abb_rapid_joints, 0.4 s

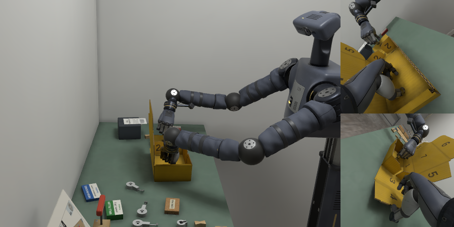R joints 45 26 -21 58 77 -82 -86, 628 -235 889, 19 13 -97, 7 99 14, 30, tips 14 9 110, 18 64 108, 6 43 75, -10 40 66, -22 40 60. L joints 59 15 -62 56 88 -67 -66, 605 28 868, 5 -1 -100, 2 100 -1, 26, tips 15 -19 125, 15 -75 126, 7 -44 74, -10 -40 66, -22 -39 59. Torso joints 741. Base. Camera 678 1526 1678, -3 -94 -35, -100 2 4
T_ROB_R: MoveAbsJ [44.9,26.2,-21.3,57.9,77.4,-82.3,-86.4], vmax, fine, tool0;
T_ROB_R: g_MoveTo 30.0;
T_ROB_R: Set_thumb [14.5,8.6,110.4];
T_ROB_R: Set_index [17.7,64.0,108.0];
T_ROB_R: Set_middle [6.4,43.2,74.5];
T_ROB_R: Set_ring [-9.8,40.0,66.1];
T_ROB_R: Set_little [-21.6,39.6,59.9];
T_ROB_L: MoveAbsJ [59.1,15.2,-62.1,55.8,87.7,-66.8,-65.6], vmax, fine, tool0;
T_ROB_L: g_MoveTo 25.8;
T_ROB_L: Set_thumb [15.2,-18.9,124.5];
T_ROB_L: Set_index [14.8,-75.3,125.7];
T_ROB_L: Set_middle [6.7,-44.0,74.0];
T_ROB_L: Set_ring [-9.9,-40.1,66.0];
T_ROB_L: Set_little [-21.6,-39.1,59.2];
Set_torso [740.8];
Set_base [0.0,0.0,0.0];

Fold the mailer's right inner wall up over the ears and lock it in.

T_ROB_R: MoveAbsJ [46.2,24.8,-23.0,57.6,75.8,-82.3,-84.3], vmax, fine, tool0;
T_ROB_R: g_MoveTo 11.6;
T_ROB_R: Set_thumb [15.5,13.3,109.7];
T_ROB_R: Set_index [18.9,56.1,108.1];
T_ROB_R: Set_middle [6.4,43.7,74.3];
T_ROB_R: Set_ring [-10.1,40.0,66.3];
T_ROB_R: Set_little [-21.4,39.6,60.0];
T_ROB_L: MoveAbsJ [57.9,13.6,-61.7,50.9,88.9,-66.2,-70.1], vmax, fine, tool0;
T_ROB_L: g_MoveTo 11.0;
T_ROB_L: Set_thumb [14.2,-32.4,123.1];
T_ROB_L: Set_index [15.8,-69.7,125.7];
T_ROB_L: Set_middle [6.6,-44.0,73.5];
T_ROB_L: Set_ring [-10.0,-40.4,65.9];
T_ROB_L: Set_little [-21.3,-39.1,59.1];
Set_torso [739.1];
